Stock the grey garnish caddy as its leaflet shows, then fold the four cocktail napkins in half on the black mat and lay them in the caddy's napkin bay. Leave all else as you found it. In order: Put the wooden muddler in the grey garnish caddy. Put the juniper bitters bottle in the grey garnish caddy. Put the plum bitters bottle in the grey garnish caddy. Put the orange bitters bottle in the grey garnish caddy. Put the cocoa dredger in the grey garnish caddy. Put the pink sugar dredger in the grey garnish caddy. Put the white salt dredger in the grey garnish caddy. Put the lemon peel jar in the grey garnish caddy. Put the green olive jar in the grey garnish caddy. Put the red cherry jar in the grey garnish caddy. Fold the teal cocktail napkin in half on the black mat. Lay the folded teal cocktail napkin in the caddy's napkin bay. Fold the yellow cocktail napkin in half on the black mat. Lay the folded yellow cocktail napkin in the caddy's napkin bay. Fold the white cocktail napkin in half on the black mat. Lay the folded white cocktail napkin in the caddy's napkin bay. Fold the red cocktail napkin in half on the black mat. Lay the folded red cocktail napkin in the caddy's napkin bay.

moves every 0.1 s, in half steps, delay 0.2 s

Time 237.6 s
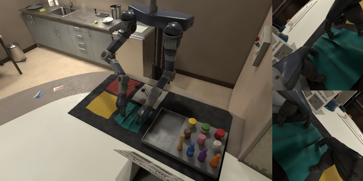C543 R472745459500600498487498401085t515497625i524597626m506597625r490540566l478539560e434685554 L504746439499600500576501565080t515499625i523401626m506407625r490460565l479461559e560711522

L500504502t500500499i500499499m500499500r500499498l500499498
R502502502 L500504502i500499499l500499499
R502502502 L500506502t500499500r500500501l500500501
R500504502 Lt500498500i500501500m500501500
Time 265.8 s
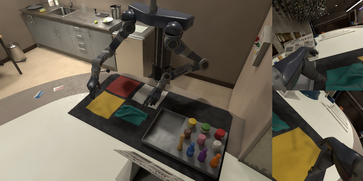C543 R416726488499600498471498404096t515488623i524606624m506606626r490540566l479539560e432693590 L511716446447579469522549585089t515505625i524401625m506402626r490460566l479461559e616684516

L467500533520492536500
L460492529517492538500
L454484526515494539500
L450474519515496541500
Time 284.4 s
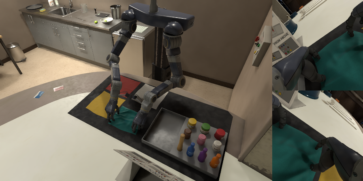C543 R455746444508599494454498411064t515504624i523572625m507596625r490540566l479539560e445688548 L495746423490599504552502586064t515500624i524429625m507412625r490460566l479461559e572706495

Ri500495500 Li500505500
Ri500495500 Li500505500m499500500
Ri500495500 Li500505500
Ri500495500 Li500505500
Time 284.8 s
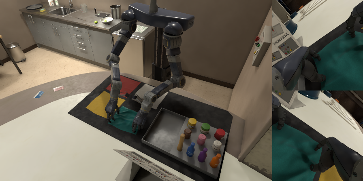C543 R455746444508599494454498411062t515504624i523566626m507595625r490540566l479539560e445688548 L495746423490599504552502586061t515499624i524435625m507412625r490460566l479461559e572706496

Ri500494500 Li500505500
Ri500494499 Li500505500
R502512502i500494499 Li500505500
Ri500495500 Lt500501500i500506500
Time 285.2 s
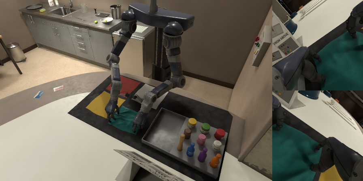C543 R455746444508599494454498411058t515504624i523558626m507595625r490540566l479539560e445688548 L495746423490599504552502585057t515499624i524442626m506412625r490460566l479461559e572706496

R501510504 Li500506500
Ri500496500 L500510502i500506499
Ri500495499 Lt500497500i499502499
Ri500495499 L502508502t501492501i499502499m500503501r500500499l500500499
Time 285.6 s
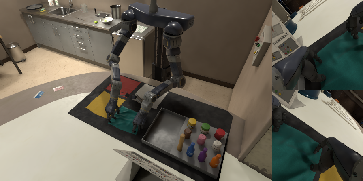C543 R455746444508599494454498411055t515504624i523553626m507595625r490540566l479539560e445688548 L495746423490599504552502585054t515499624i524448626m506412625r490460566l479461559e572706495

Rt500507500i500499499m500497500 Lt501489501i499502499m500505501r500500497l501500497
Rt500511500i499499499m500495500r500500497l500501498 Lm500505500
Rt500513500i499499499m500494500l501500497 Lr500500497l501500497
R500512502r500500497l501501497 Lt500491500r500500497l500500497
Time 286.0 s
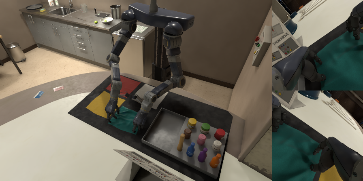C543 R455746444508599494454498411052t515504624i523548625m507595625r490540566l479539560e445688548 L495746423490599504552502586051t515497625i523452625m507412625r490460565l479461558e572706495

Rt500511500i500498500m500493500r500500497l501501497 L500508502i500501500
R500510502r500500497 Lt500491500m500503500r500500497l500500498
Rt500511500i500498500m500493501r500500497l500500498 Lt500491500i500502500m500504500l500499498
Rt500511500i499498500m499493501r500500497l500500498 Lt500490500i499502499m500505500r500499497
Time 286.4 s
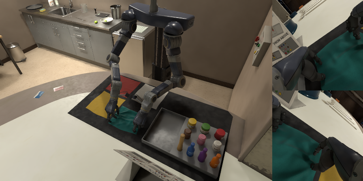C543 R455746444508599494454499411047t515508624i523546624m507594624r490540562l479540556e445688548 L496746423490599504552501586046t515495625i523453624m507415625r491460561l479461554e572706495

R501508504i499497499m499493500l500500498 L500506502i499503499l500499498
Rt500509499m499492500r500501497l500501498 L500506502t500490500m500505500l500499499
Rl500501498 Lt500490500m499505500r499499499l500499499
Rt501509499m500493500 Lt500489499m499506500r499499499l500499499
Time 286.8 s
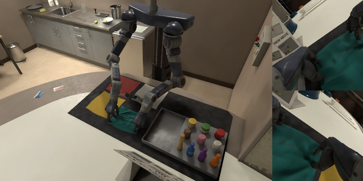C543 R455746444508599494454499411039t515514624i522544624m506591625r490540559l479540553e445688548 L496746423490599504552501586041t515493625i521458623m507417625r491459558l479460552e572706495

Rt500506500m500493500r499501499l500501499 Lt500489499l500499499
Rm500493500 Lt500489499m500506500r500499499
Rt500504500m500493500r500502499 Lt500491500m500506500
R501510504t500505499m500493500 Lm500507500r500499499
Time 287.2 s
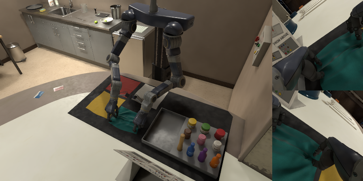C543 R454746444508599494454498411029t515521624i522543623m506588625r490541557l478542551e445688548 L495746423490599504552501586034t515487624i522457623m506420625r490458557l478459551e572706495

Lt500494499m500507499
R501508504t500505499 Lt500493499m500506499
Rm500494500 L500508502
Rt500502500 Lm500503500
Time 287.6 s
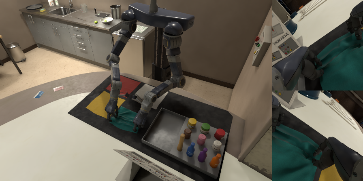C543 R454746444508599494454498411023t516525623i522543623m507584625r490543556l478542551e445688548 L496746423490599504552502586025t515481624i522457623m506426625r490457556l478458551e572706496

R503510507m499494500 Lt501493499
L500506502m500502500
hold
R501510506502502498500t500501500m500493500 Lm500502500
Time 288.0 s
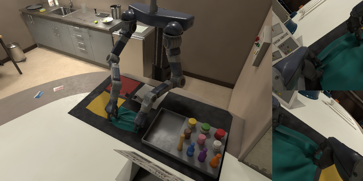C543 R454746444508599493454498411021t516527623i522543623m507584625r490543556l478542551e445688548 L496746423490599504552501586022t515480624i522457623m506429624r490457556l478458551e572706496

hold
Lt500496500
Lt500496500
Lm500502500
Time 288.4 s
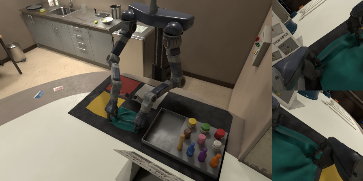C543 R454746444508599493454497411021t516528623i522543623m507583625r490543556l478542551e445689548 L495746423490599504552502586019t516477624i522457623m506430624r490457556l478458551e572706496

L500508502
Rt500501500 Lm500503500
L502506502t500495499
R503510507
hold
L501506504
hold
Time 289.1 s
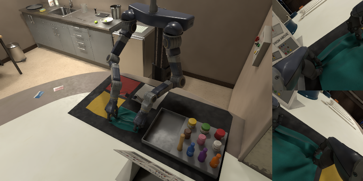C543 R454746444508599493454497411020t516528623i522543623m507583625r490543556l478542551e445689548 L495746423490599504552502586016t516474623i522457623m507431624r490457556l478458551e572706496

hold
Rt500507498i499497499m499491499r499500501 Lt500493499i499503499m499505499r500500501l500500501
R502508509t501512496i498495497m499488498 Lt501487497i498505497m499507498
Rt501511497 L501504504m499508498
R503506507i499496498r500500499 Lt501489497i499505498r500499499
Rt501508498m500495500
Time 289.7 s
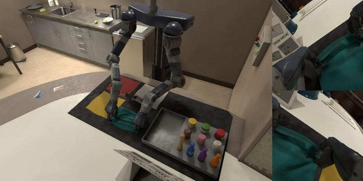C543 R454747444508599493454498411012t515533622i521542622m506577624r490543557l478542551e445689548 L495747423490599504552502586010t516470623i522457623m506435623r490457557l478458551e572706496

Rt501508498m500495500 Lt501490497
Rt501509498 Lt501489497m500502500l500500499
Rt501509497m500495499 L500504502m500503500
Rt502510497m500495500 Lt501488497
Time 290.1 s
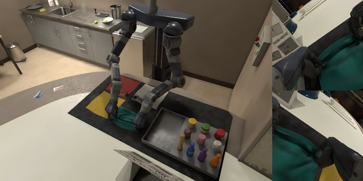C543 R455747444508599494454498411009t515534622i522543623m506573623r490543556l478542551e445689548 L496747423490599504552501586006t516469622i524457623m506438622r490457556l478458551e572706496

Rm500496500
hold
hold
Rt502510497m500497500
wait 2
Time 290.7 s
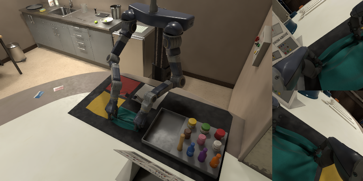C543 R455747444508599494454498411005t515536622i523544623m506569623r490543556l478542551e445689548 L496747423490599505552501586005t515468623i524457623m506441623r490457556l478458550e572706496

R501504504 L500502500
hold
R501502504 L500500500m500501500
Rt502510497m500497499
hold
Lt501490497i497505498
Lt501488496
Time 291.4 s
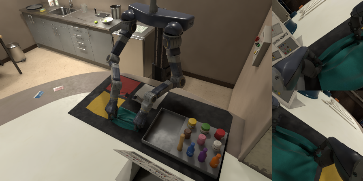C543 R455747444508599494454499411004t515536622i523544623m506567623r490543556l478542551e445689548 L495747423490599505552501586004t515468623i524457623m506442623r490457556l478458550e572706496

R499500504 Lt501494499i498503499m500498501
Lt500499500i499501499m501496501
Li499502499
L502500502t501496499m500499500
Lt501494498i498504498m500501500
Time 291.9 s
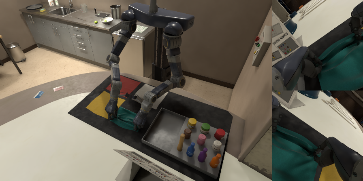C543 R455747444509599494454499411003t515537622i523544624m506565623r490543556l478542551e445689548 L495747423490599504552501586006t515468623i523455624m506439623r490457556l478458550e572706496

Lt501492498i498505498m500502500
Lt501490497i497506497m500503499
Lt501492498i498505498m500501500
Lt501491497i498506497m500501499
Lt502489497i497507497m500502499
Li497507497
Lt501491497i497506497m500501500
Lt502489496i498508496
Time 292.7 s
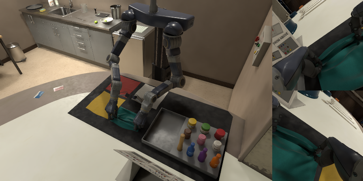C543 R455747444509599494454499411003t515537622i523544624m506565623r490543556l478542551e445689548 L496747423490599504552501586004t515467623i522455624m506441622r490457556l478458550e572706496

Li498507497m500501500
R502498502
hold
Lt501489497
R500496502 L500496502t502488496
R500492502 L500492502
R500488502 L499488504t501493498i498504498m500498500
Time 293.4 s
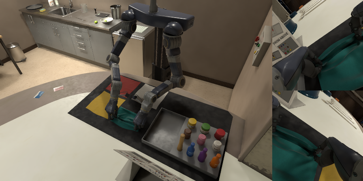C543 R455747444509599494454499411003t515537622i523544624m506565623r490543556l478542551e445689548 L496747423490599504552501586003t515467623i523456623m506443622r490457556l478458550e572706496

R500484502 L499484504t501499500i499501500m500495502
R499482504 L499482504
R501482504 L499482504t501499500
R502482502t500494503i501502501m500503503r500498505l501498504 L501482504
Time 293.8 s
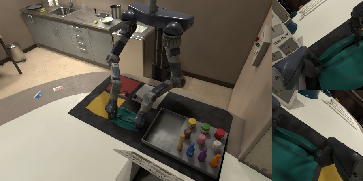C543 R455745444508599494454499411003t515537622i523544624m506565623r490543556l478542551e445688548 L496745423490599504552501586004t515468623i523456623m506441623r490457556l478458550e572706495

R500488502t500500503m500500503r500497510l501497509 L502486502
R500494502t500502502m500498502
Rt500506500m500495500
Rt500507500i500504501m500495500
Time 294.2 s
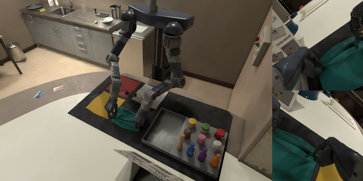C543 R455742444508599494454499411006t515535625i524546624m506567625r490540563l479539557e444688548 L496741423490599504552501586006t514469623i523456623m506438624r490457556l478458550e572706495

Rm500495500
Rm500495500
Rt501504499m500495500
Rm500495500 Lt501499500i500499501m500500499
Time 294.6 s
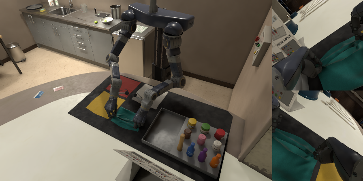C543 R455741444509599494454499411000t514540625i524548625m506561625r490540566l479539560e444688548 L496741423490599504552501586006t514469623i523456623m506438624r490457556l478458550e572706495

R499500504m500495500 Lt501507502i503485504m499505496
Rm500494500 Lt501520504i501464506m499517478r500502502l501500501
Rt501508498i500500499m500498499l500500499 Lt500534502i495450502m500519462r500501503l501501503
Rt502517494i498493497m499495497r500501498l500500498 Lt500535498i491457497m501511461r500502508l501502507
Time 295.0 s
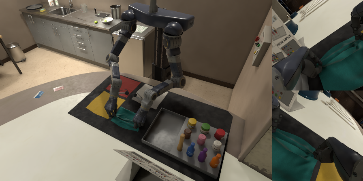C543 R455742444509599494454499411000t514540625i523548625m506554626r490540566l479539560e444688548 L496741423490599504552501586013t515472624i525447626m505442621r490457556l478458550e572706495

Rt503524491i497489496m499493495r500500497l501500497 Li493476495m501501475r500501505l500502504
Rr500500497 Lt500511497i495488496
Rt504521491r500500497l501501497 Li498494498m500499496r500500502l500500502
Rr500500497
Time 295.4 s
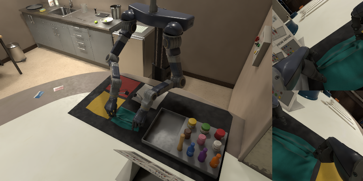C543 R455742444509599494454499411000t513544624i523546624m506552624r490540564l479539558e444688548 L496741423490599504552501586064t515508624i517401626m506457578r490459562l478460556e572706495

Rl500500498 Lt500501500r500500502
Rt503512495i499498499 Lr500500502l501500502
Rt501491502i500519504m499488485
Rt499467504i496544504m499486467r500500502l500500501 Lr500501501
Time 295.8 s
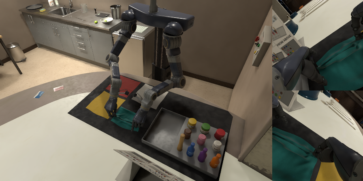C543 R455742444509599494454499411000t514546624i525546624m506553625r490540560l479540555e444688548 L496741423490599504552501586072t515512623i515395624m506456574r490459565l478460558e572706495

Rt498455502i492552500m499491457r500501504l500500502
Rt499461499i491537496m501502467r500500504
Rt502473496i494518495r500501503l500500502
Rt502484496r500500502
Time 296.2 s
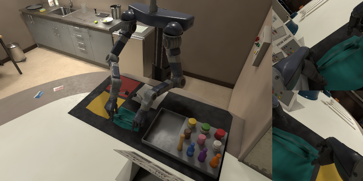C543 R455742444509599494454499411051t513504627i518598626m505541580r490540564l478539556e444688548 L496741423490599504552501586072t515512623i515395624m506456574r490460566l479461560e572706495

Rl500500502
Ri499501500m500500499
Rl501500502
Rt500499500
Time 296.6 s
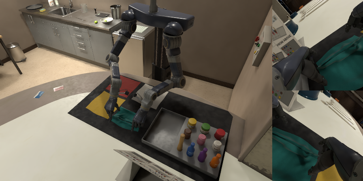C543 R455742444509599494454499411071t515489623i516606624m506544575r490540566l478539558e444688548 L496741423490599504552501586072t515512623i515395624m506456574r490460566l479461560e572706495

hold
hold
hold
R500496500498500500500t500508501i500492501 L500496502500498502500t500492501i499508501
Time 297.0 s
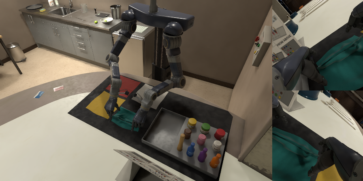C543 R455742444509599494454499411071t515488623i515604624m506544574r490540566l479539560e444688548 L496741423490599504552501586072t515512623i515395624m506456574r490460566l479461560e572706495

R499494496498502498500t500512501i500488501 L498494502t500488501i499511501
R499494496498502498500t500513501i500489500 L498496502500498502500t500487501i500512501
R498494498496502499500t500513500i500494499 L497496504500498502500t500487500i500513500
R498496500t500513500i500492499 Lt500487500i500513500
R500498502t500513500i500489500 Lt500487500i500512500
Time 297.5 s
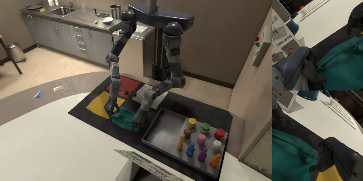C543 R455741443510599493453499412053t515499624i515591626m506544574r490540566l479539560e444688548 L495741423489599504551502586054t515501624i515406625m506456574r490460566l479461560e572706495

Rt500512500i500489500 Lt500488500i500512500
Rt500510500i500488500 Lt500490500i500505500
Rt500502500i500496500 Lt500493500i500505500
Rt501513497i501485497m500500498r500500498l500500498 Lt500498500i500504500
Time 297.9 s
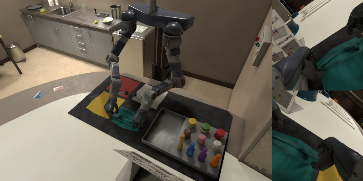C543 R454741443509599492452497412029t515517624i515578626m506544574r490540566l479539560e444688548 L495741423488599504550502586028t515483624i515424625m506456574r490460566l479461560e572706495

Rt500502500i500497500m501500500r500500501l500499500 Lt500501500i500502500
Rt500504499i500494499r500500501l500499500 Lt501494499i501508499m500500499r500500499l500500499
Rt501513497i502486496m500500498r500501498l500500498 Lt500498500i500501500m500500501r499500500l500501500
Rt500498501i500503501m499500501r499500500l500501500 Lt500495499i500505499m500500499
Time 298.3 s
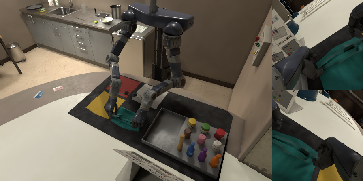C543 R454741443509599492452497412015t515525623i516567624m506543573r490540565l479539559e444688548 L495741423488599504550502586023t515479624i515427625m506456574r490460566l479461560e572706495

Ri499508502r500500501 Lt500502500i500498500m500500501r500500501
Rm500500502l500500502 Li500498500
hold
hold
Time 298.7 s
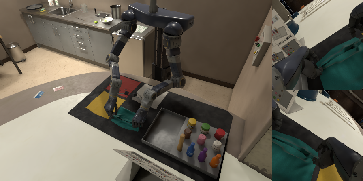C543 R454741443509599492452498412015t515526624i516568625m506543574r490540566l479539559e444688548 L495741423488599504550502586017t515475624i515431625m506457573r490460566l479461560e572706495

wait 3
R499506504 L502506502
R499514504500500498500 L502514502
R501516504 L500516502
R502514502 L500516502
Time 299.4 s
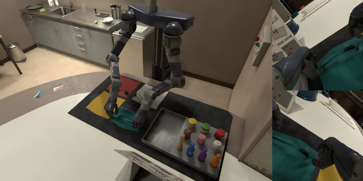C543 R454741443509599492452497412020t515522625i515571626m506543574r490540566l478539560e445688548 L495741423488599504550502586020t515478624i516428625m506457574r490460566l479461560e572706495

R500514502 L500514502
R500512502 L502510502
L501504504
hold
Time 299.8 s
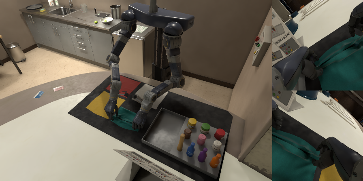C543 R454745443510599492452498412020t515522625i515571626m506543574r490540566l478539560e446688548 L495745423488599504550502586020t515478624i516428625m506457574r490460566l479461560e571707496

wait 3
L500498502
R499500504 L500500502
R499502504
R499504504
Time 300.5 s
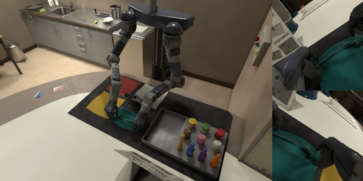C543 R454746443510599492452498412020t515522625i515571626m506543574r490540566l478539560e446689548 L495746423488599504550502586020t515478624i516428625m506457574r490460566l479461560e571707497

L499500504
R501504504 L499502504
hold
hold
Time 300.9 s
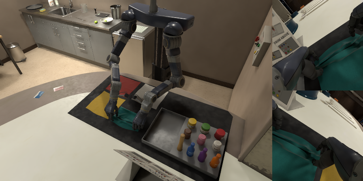C543 R454746443510599492452498412020t515522625i515571626m506543574r490540566l478539560e446689548 L495746423488599504550502586020t515478624i516428625m506457574r490460566l479461560e571707497

Rt500505500i500496500 Lt500497500i500503500
Rt500506500i500495500 Lt500496500
Ri500495500 Li499504500
Rt500507500i500495500 Lt500496500i499503500
Ri500495500 Lt500496500i499504500
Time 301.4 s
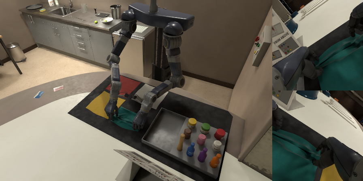C543 R454746443510599492452498412016t515524625i515567626m506543574r490540566l478539560e446689548 L495746423488599504550502586017t515476624i516431625m506457574r490460566l479461560e571707497

R498504500t500508499i500494500 Li500504500
Rt500503499i500494500 Lt500495500i500504500
Ri500494500 Lt500495500i500505500
Ri501494500 Lt500494500
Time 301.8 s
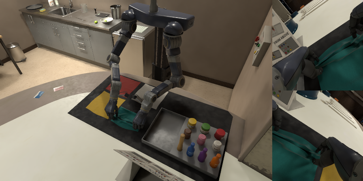C543 R455746443511599493452499412012t515525625i516561626m506543574r490540566l478539560e446689547 L495746423488599504550502586014t515475624i515435625m506457574r490460566l479461560e571707496

Ri501494499 Lt500498499i500505500
Ri501494499 Li500505500
Ri501495499 Li500505500
L502500500i501505500
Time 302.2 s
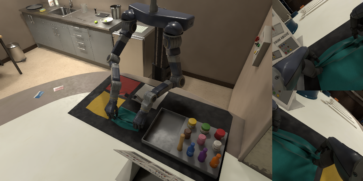C543 R455746443511599493452498412009t514524625i516554626m506543574r490540566l478539560e446689547 L495746423489599504550502586011t515473625i515439625m506457574r490460566l479461560e571707496

Ri500497499 L502500500t501499500i501505500
Li501505500
Li501505499
L500502502i501506498
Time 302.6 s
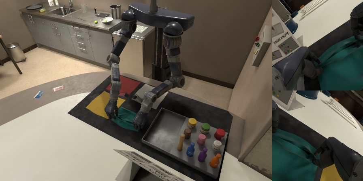C543 R454746443511599493452499412007t515524625i517549625m506543574r490540566l478539560e446689547 L495746423488599504550502586008t515474624i516445626m506457574r490460566l479461560e571707497

Lt500494499r500500499
Lt501486497i502510496m500500497r500500498l500499498
Rt501510498 Lt502479494i503516493r500500497l501500497
Rt502518496i502492497m500500497r500500497l501500498 Lt502479494i503517492m500500497r500500497l501500497
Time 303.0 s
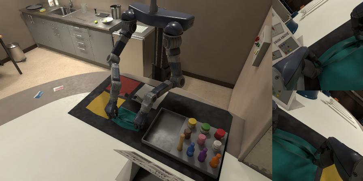C543 R454746443511599493452498412007t515524625i517548624m506543574r490540566l478539560e446689547 L495746423488599504550502586003t515473624i518453624m506457574r490460566l479461559e571707497

Rt502525493i503485493 Lm500500497r500500497l501499497
R500502502t502521493i503484492m500500497r500500497l501500497 Lt501480493i503517491m500500497r500500497l501500497
Rm500500497r500500497l501500497 Li504518491m500500497r500500497l500500498
R500504502t502520493m500500497r500500497 L500502500m500500497r500500497l500500498
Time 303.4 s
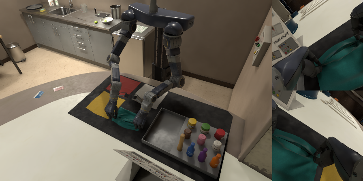C543 R454747443510599493452498412000t515532624i518546624m506543572r490540564l479539558e446689547 L495746423488599504550502586000t516468624i517454624m506456571r490460562l479461556e571707497

Ri503483492m500500497r500500497l500500498 Lm500500497r500499497l500499498
Rt502521493m500500497r500500497l500500498 Lt502478493i504520490m500500497l500499498
Rm500500497l500500498 Lm500500497
Rm500500497r500501497l500501498 Lt502477493m500499498r499499499l500499499
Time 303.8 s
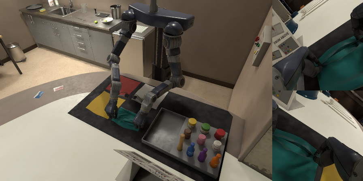C543 R454747443510599492452498412000t515532624i518546624m506543568r490540560l479539555e446689547 L495746423488599504550502586000t516468624i517454624m506456566r491460558l479460553e571707496

Rt502523492i503481490m500500497 L502504502t502477492m500499498
Rm500501498l500501499 Lr500499499l500499499
R500506502m500501498r499501499l500501499 Lt502477492r500499499
Rt502523492m500501499 L500502502
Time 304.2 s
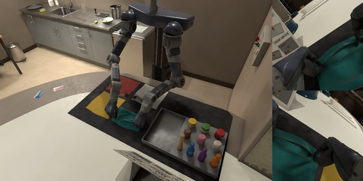C543 R454746443510599492452498412000t515533624i518546624m506544564r490541557l479540552e446689547 L495746423488599504550502586000t516468624i518454624m506455563r490459557l478459552e571707497

Rr500501499l500501499 Lr500498499
R500504502r500501499
Rr500502499
L502504502
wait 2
L500502500
